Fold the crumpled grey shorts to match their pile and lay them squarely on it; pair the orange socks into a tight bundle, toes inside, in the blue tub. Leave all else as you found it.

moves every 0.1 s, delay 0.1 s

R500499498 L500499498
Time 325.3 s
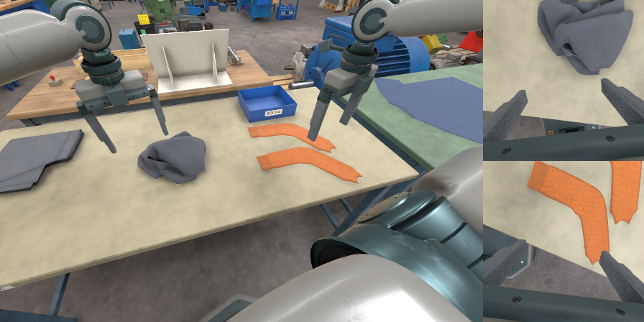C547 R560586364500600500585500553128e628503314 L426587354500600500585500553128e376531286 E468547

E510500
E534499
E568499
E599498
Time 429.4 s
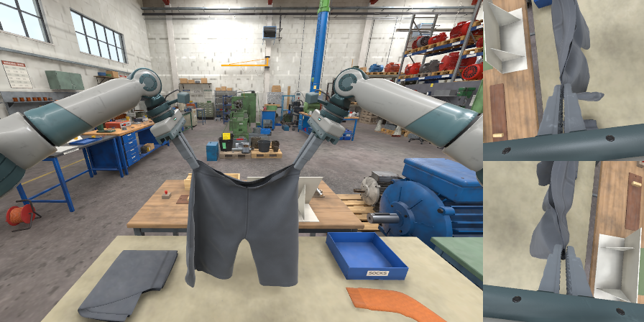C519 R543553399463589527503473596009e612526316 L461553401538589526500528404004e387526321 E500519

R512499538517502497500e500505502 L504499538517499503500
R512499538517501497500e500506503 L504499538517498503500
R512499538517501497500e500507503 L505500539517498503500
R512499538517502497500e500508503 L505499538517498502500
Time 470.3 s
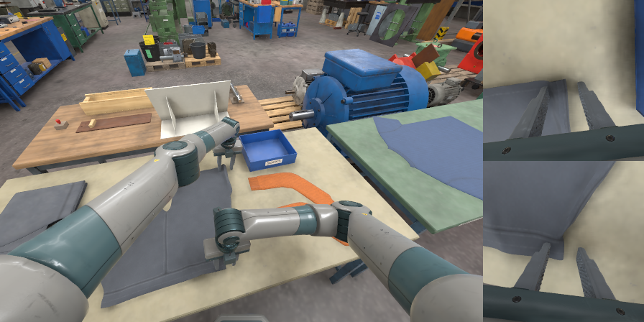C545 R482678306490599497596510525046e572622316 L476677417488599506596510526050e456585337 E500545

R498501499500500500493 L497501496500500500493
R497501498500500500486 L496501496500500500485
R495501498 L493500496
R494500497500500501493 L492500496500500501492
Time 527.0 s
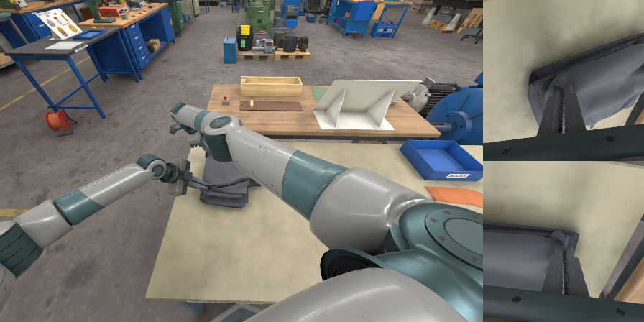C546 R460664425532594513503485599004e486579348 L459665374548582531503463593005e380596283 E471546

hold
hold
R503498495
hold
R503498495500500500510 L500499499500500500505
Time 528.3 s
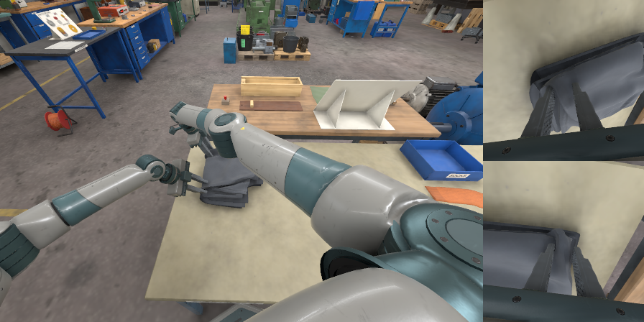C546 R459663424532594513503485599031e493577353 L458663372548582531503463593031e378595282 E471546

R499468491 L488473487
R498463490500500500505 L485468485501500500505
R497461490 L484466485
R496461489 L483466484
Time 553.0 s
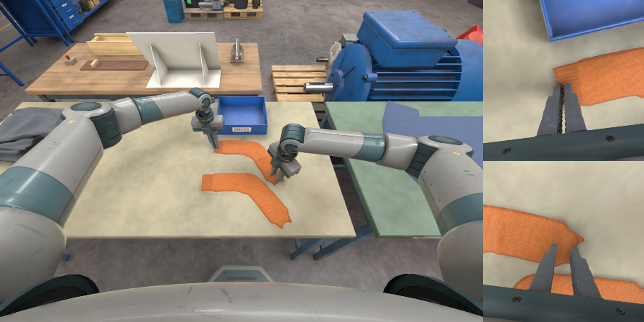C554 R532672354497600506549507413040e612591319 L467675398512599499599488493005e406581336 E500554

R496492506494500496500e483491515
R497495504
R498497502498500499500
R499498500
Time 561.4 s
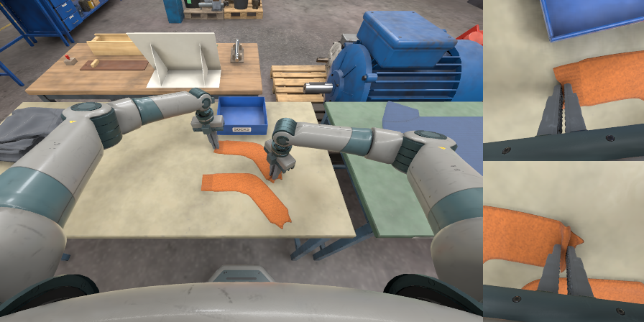C554 R531675357500600500549500413006e607592323 L467675398512599499599488493005e406581337 E500554

R500502499500500500497
hold
hold
hold
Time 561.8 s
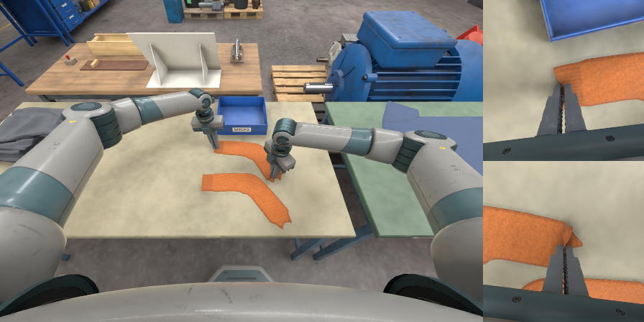C554 R531675357500600500549500413003e607592323 L467675398512599499599488493005e406581337 E500554

R500501498
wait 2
R500495498 L500494498
R501488498500499500500 L500487498
R501481499 L500481497500500499500
R502477499 L500477497500499499495
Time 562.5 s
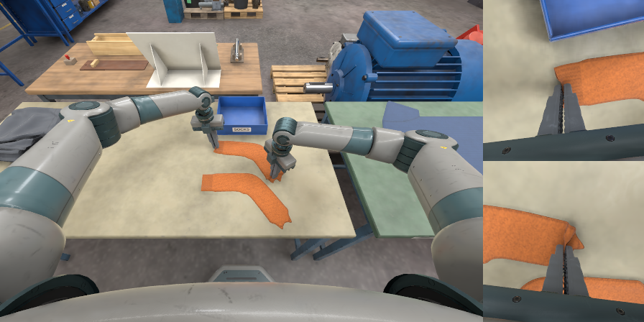C555 R531672357500600500550500413003e607590322 L467672398512599499599488493004e405580336 E500554

R502475498 L500475496
R503474498500499500500e506485503 L501474495500499499500e493486502
R505472497501498501500e509483502 L502472493500499498500e490485501
R508469496501498501500 L503469490500498497500
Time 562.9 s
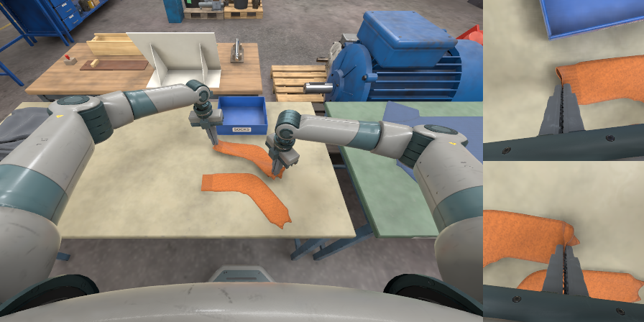C555 R532664357500600501551501414003e610586323 L467664396514599499599486494002e401575336 E500554

R511465494501497501500 L504465486500498496500
R514462492501497501500 L505463482500498495500
R515462490502497501500 L505463479499497495500
R515465488502497501500 L505465477499497495500
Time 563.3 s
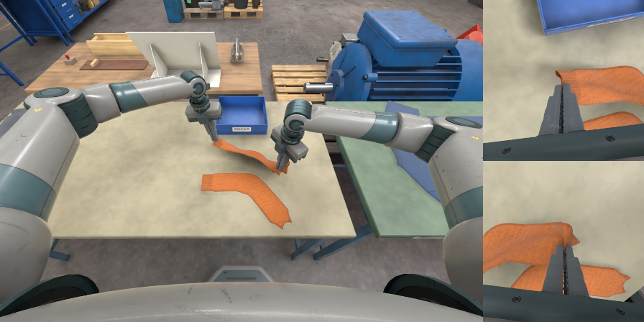C554 R536651354498600503554504416003e616579322 L469652391519598500598481497002e394570335 E500554

R512472486502497501500 L505471475499497495500
R510480485501497501500 L504478474499498496500e481491492
R505489482501497501500 L501488472499498496500
R501496479 L498496471
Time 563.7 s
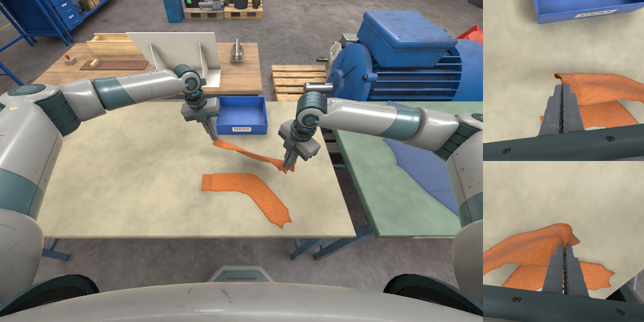C554 R539645350497600505556506417003e621576319 L470645384523597500597477499002e387567332 E500554

R497503474501498500500 L494504468500499498500
R495508471 L492508466500499498500
R493511469500498500500 L490511465500499498500
R492513468e499511497 L489512465
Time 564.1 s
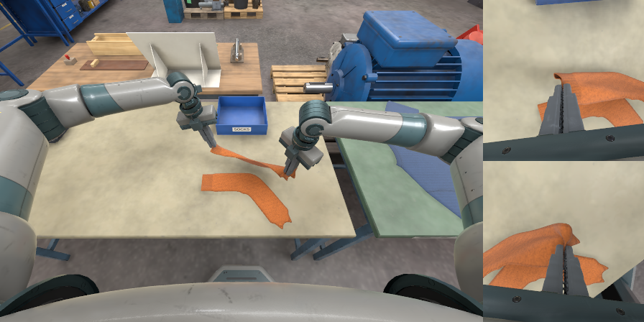C554 R538647342497600505557506418003e622578317 L468647374525597501597475500002e380568328 E500554

R490515469500499501500e496512498 L488515467
R490518469e495516497 L488519468
R489523470e493520497 L488522470
R488525471e491521498 L488525471
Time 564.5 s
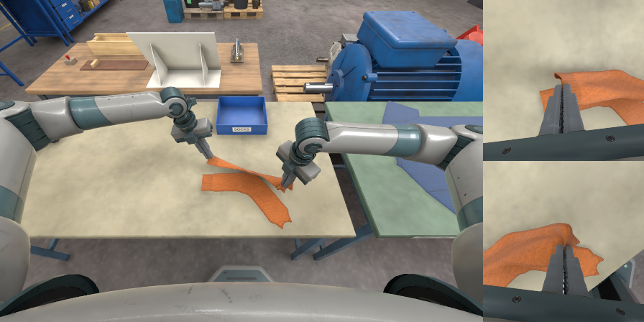C554 R535653333496600505558507419003e621583316 L464653364525597501597475501002e374572323 E500554

R488526473 L489526473
R489526476 L489526476
R490525479 L491525479
R492524481 L492523482500500499500e493511490
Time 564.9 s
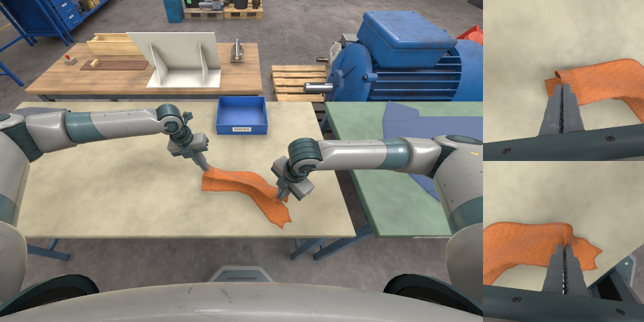C554 R531663324496600505558507419003e619590315 L460663356526597500597474501002e370576318 E500554

R493522483 L493522483e494508492
R494521485 L494521485e496509493
R495520487 L495521487
R496519489501500500500 L496519489
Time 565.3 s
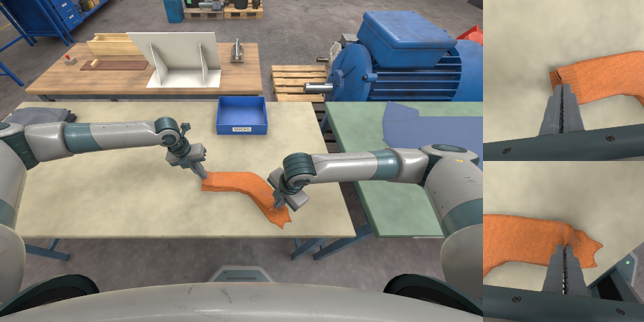C554 R529669320496600505558507419003e616596314 L458669352526597500597474501002e368579316 E500554

R498513493 L497513492
R499507496
hold
hold
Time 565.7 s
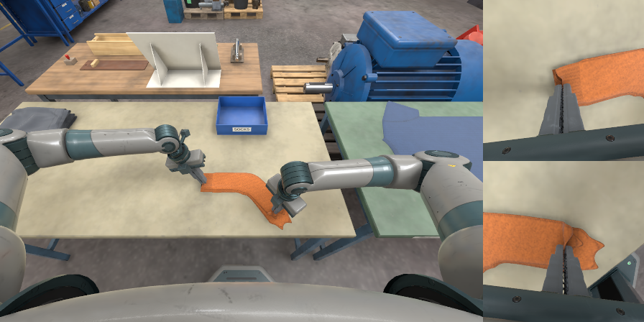C554 R529673319496600506558507419003e616598313 L457672350526596500596474501002e367581314 E500554

hold
hold
hold
L501499499
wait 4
R500500497498500499500 L500501498
R500501496497500498510 L499502496500500500510
R501501494497500498509
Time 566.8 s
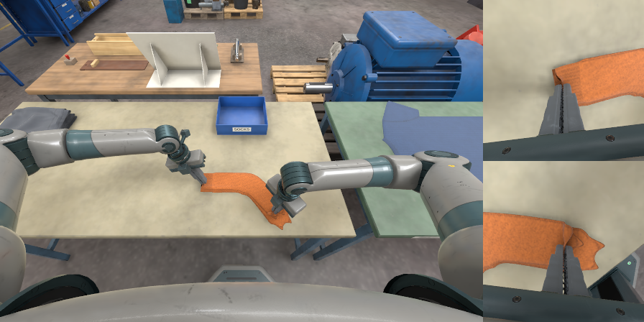C554 R529673318496600505558506419003e615599313 L458673350526596500596474501002e367581314 E500554

R503500493498500498521 L498500497500500500514
R505499492
R506498492500500500528 L498497499500500501507
R505497493 L496489499500500502500
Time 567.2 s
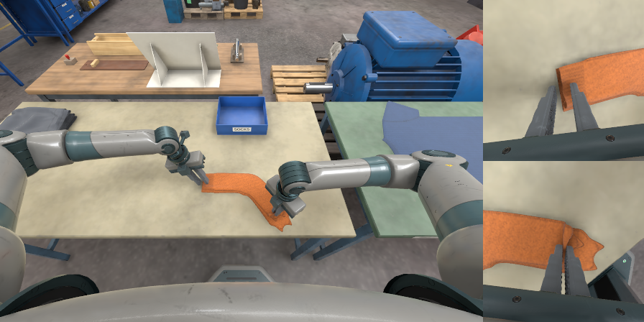C554 R530673316498600503558503419031e615599313 L457673349526597500597474501031e367581314 E500554

R504497494500500500506 L493479498500500503506
R503496494 L490472498500500504500
R503496495500500500507 L489469498500500505507
R503496495 L488468498500500506500
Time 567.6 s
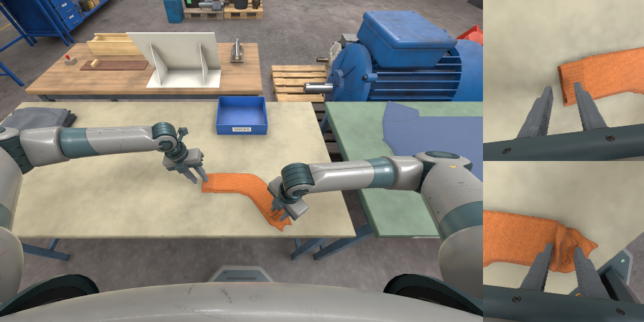C554 R531672314498600503558503419044e616598312 L454666349522597500597478501044e365577314 E500554

R504496495 L488469498500500505500
L492477498500500504500
hold
L499494499
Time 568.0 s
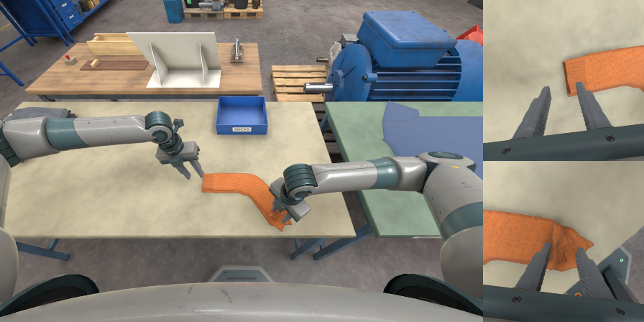C554 R532671314498600503558503419044e617598312 L451658349518598500598482501044e364572314 E500554

hold
hold
hold
R498502498500500500504
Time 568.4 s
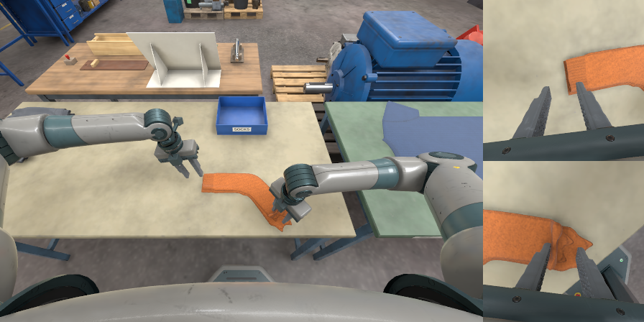C554 R532671313498600503558503419044e618598311 L451658349517598500598483501044e364572314 E500554

R496505497
R497508497
R498508498e497502501
R500508499
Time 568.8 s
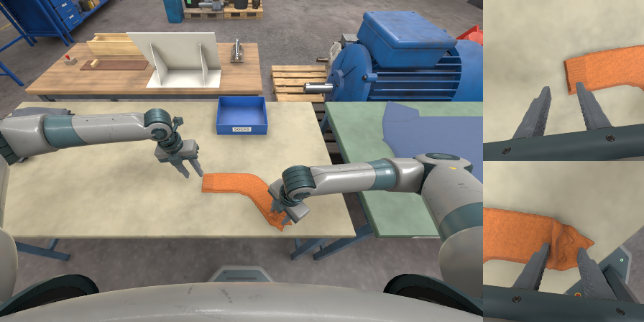C554 R531673313498600502558503419048e617600311 L451658349517598500598483501044e364572314 E500554

R500507499
R500505499
hold
hold
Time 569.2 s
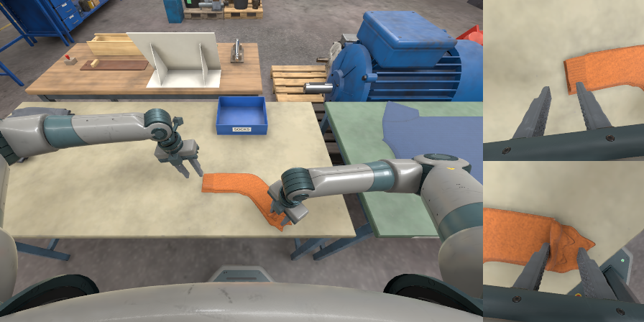C554 R531675313498600503558504419048e616600312 L451658349517598500598483501044e364572315 E500554

R499502500500500500494
R499502501500500500488
R498502502
R498502502500500500494
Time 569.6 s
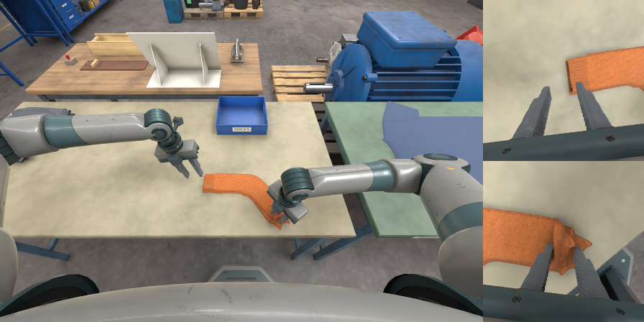C554 R530675314498600503558504419036e616600312 L451658349517598500598483501044e364572315 E500554

R498502503
R498502503500500500494
R498502503
R498502503500500499494
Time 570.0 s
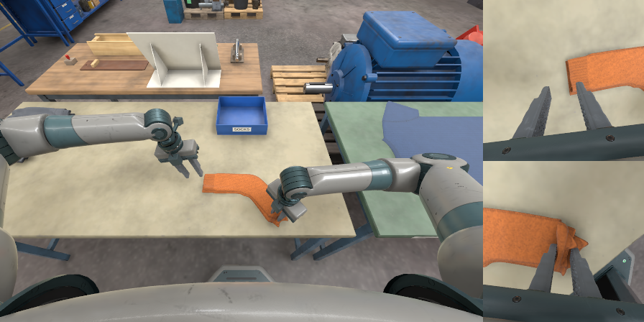C554 R530675315498600503558504419024e615600312 L451658349517598500598483501044e364572315 E500554

R497502503
R497502503500500500494
R497502503
R498502503500500500496
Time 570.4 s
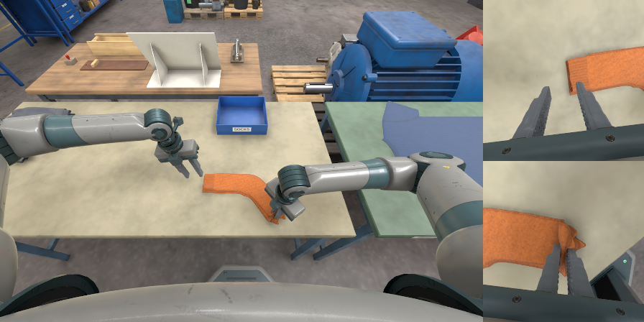C554 R529675316498600503558504419012e614600313 L451658349517598500598483501044e364572315 E500554

R498502504
R498502504
hold
hold
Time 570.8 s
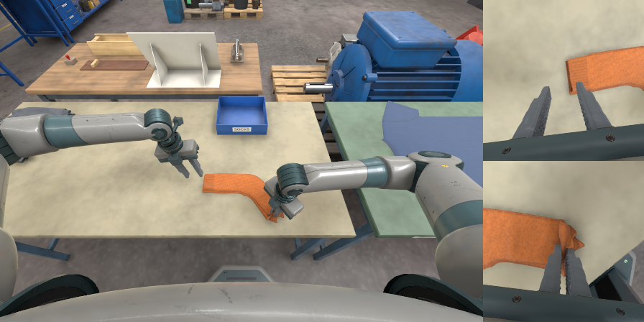C554 R528675317498600503558504419008e613600314 L451658349517598500598483501044e364572315 E500554

hold
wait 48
R500496500
R500490500
R498485501
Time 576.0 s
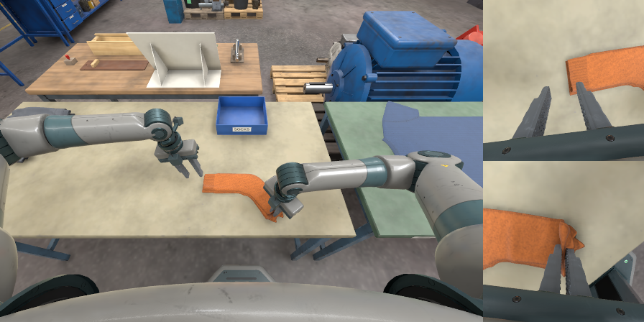C554 R528673317498600503558504419008e613599314 L451658349517598500598483501044e364572314 E500554

R497481502
R496480503499500499500
R495480506498500499500e492487513
R493481509497500498500
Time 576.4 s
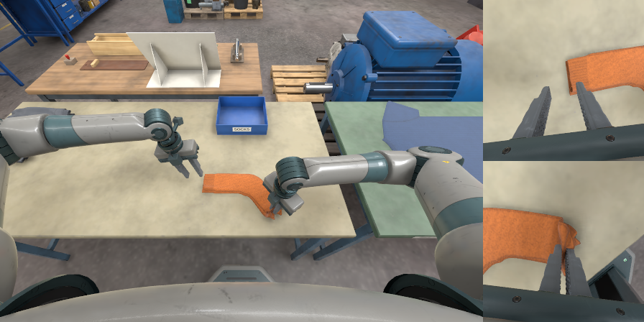C554 R526667319499600502558502419008e612597317 L451658349517598500598483501044e364572315 E500554

R491483512
R490487513497500498500
R489491515496500497500
R488494516495500496500
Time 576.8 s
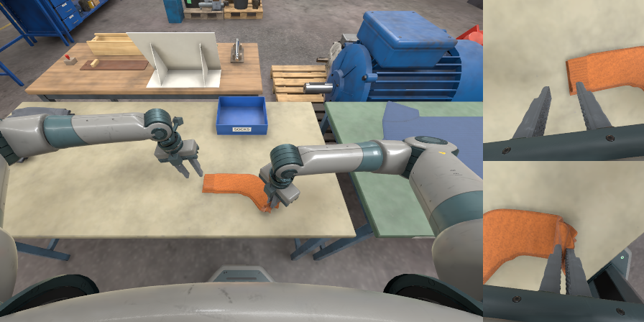C554 R523663323501600499558498419008e607594321 L451658349517598500598483501044e364572314 E500554

R487496517495500496500
R487499517495500497500
R487503517495500497500
R488508516496500497500
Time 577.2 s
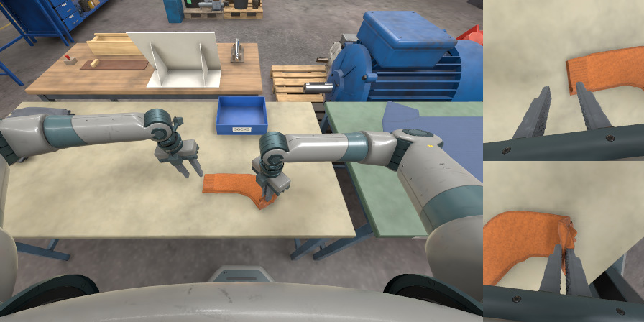C554 R519663329506600492558490419008e600592326 L451658349517598500598483501044e364572314 E500554

R488511516496500497500
R490513513497500497500
R492514511497500497500
R494516509
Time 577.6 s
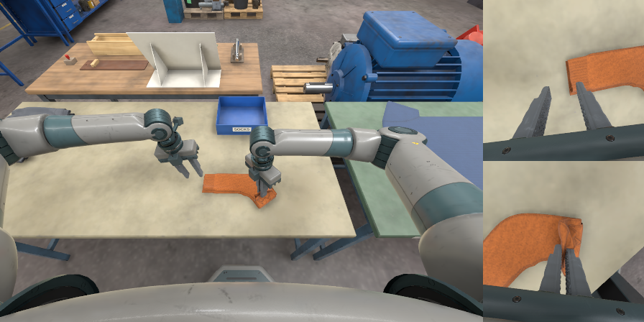C554 R516667333509599488557485419008e594594328 L451658349517598500598483501044e364572314 E500554

R495516507498500498500
R497512504
hold
hold
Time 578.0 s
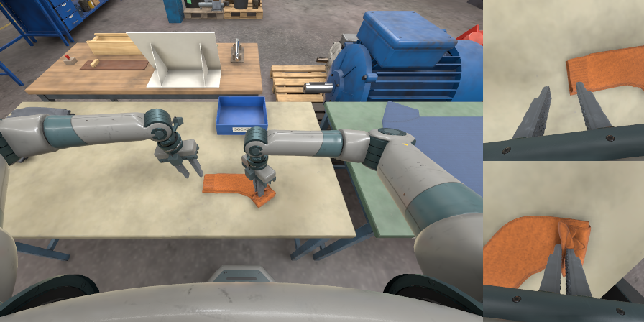C554 R514671335511598486557483420008e590596329 L451658349517598500598483501044e364572314 E500554

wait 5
R502500499
hold
hold
hold
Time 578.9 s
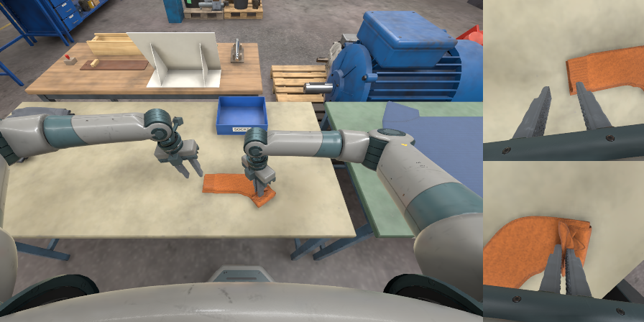C554 R515672335510599486557483420008e590596329 L451658349517598500598483501044e364572314 E500554

hold
R500499500498500499504e495496504
R499499500496500498516
R499499501495500497500
R499498501495500497500
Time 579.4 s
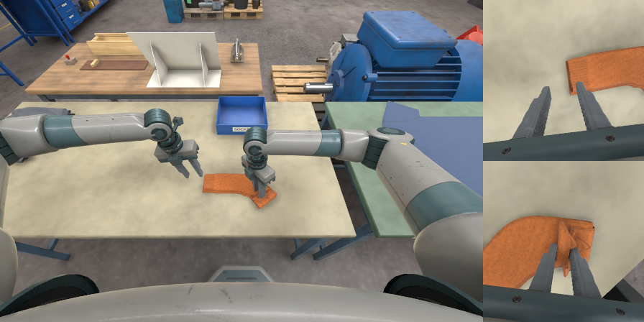C554 R514672336512598483557479420024e589595330 L451658349517598500598483501044e364572314 E500554

R499491501
R499484501499500499504
R500478501
R501477500501500500507
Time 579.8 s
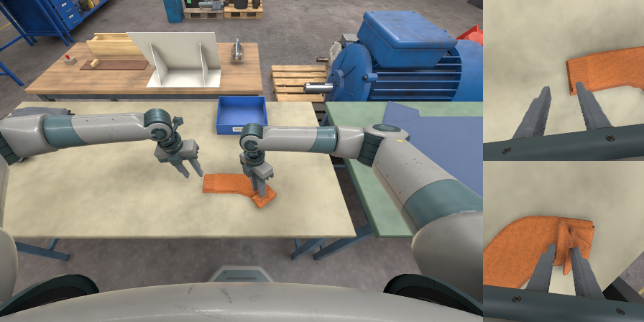C554 R514669336514597480556476421028e587593331 L451658349517598500598483501044e364572314 E500554

R505483495505500503500
R509491488510500507507
R512497483514500510500
R513499481516500512506
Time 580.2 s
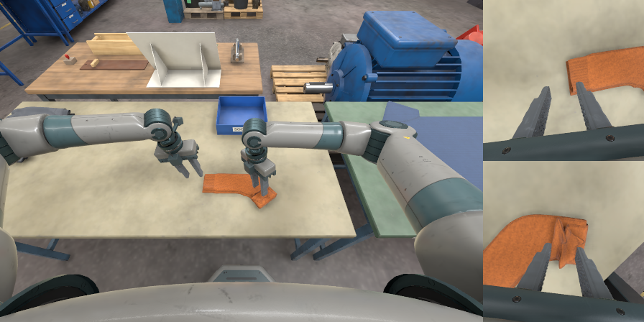C554 R515664334510599487557484420042e594592329 L451658348518598500598482501044e364572314 E500554

R514500481516500513500
R513499482516500512500
R509499486511500509500
hold
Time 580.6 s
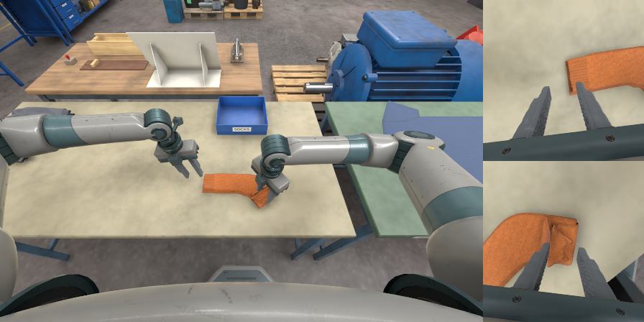C554 R519664329497600505558506419048e607594321 L451658349517598500598483501044e364572314 E500554

hold
hold
hold
hold
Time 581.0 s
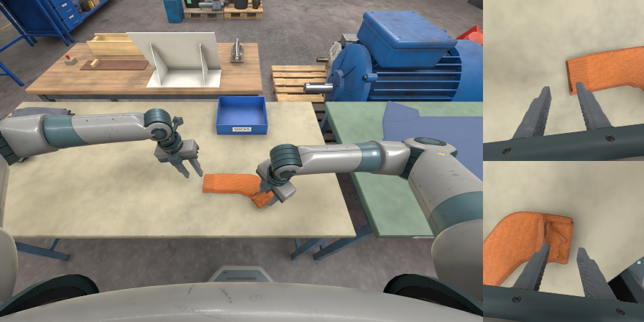C554 R520664328494599508558510419048e609595320 L451658349517598500598483501044e364572314 E500554

hold
hold
R503506501502499501500
R506513503504499502496e510503492
R507518503505499503500
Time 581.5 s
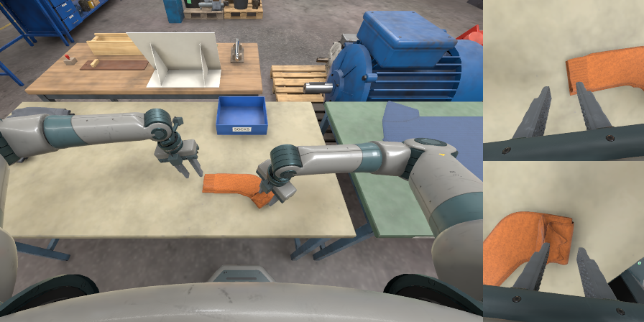C554 R521666328493599510558512420043e610595319 L451658349517598500598483501044e364572314 E500554

R506517503505498503500
R504516501
R502515500502499502500
R500513500501500501500
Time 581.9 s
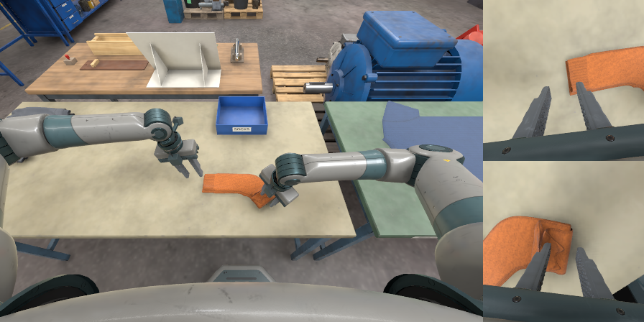C554 R522671329490599514559517421044e613598316 L451657349517598500598483501044e364572314 E500554

R500511500
R500507500
R500504499
hold
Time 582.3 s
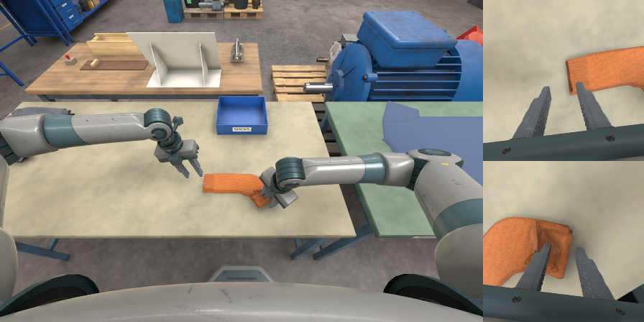C554 R522674330490598514559518421044e613599315 L451657349517598500598483501044e364572315 E500554

hold
R500502500500500500494
R499502501500500500487
R498502503
R498502502499500500493
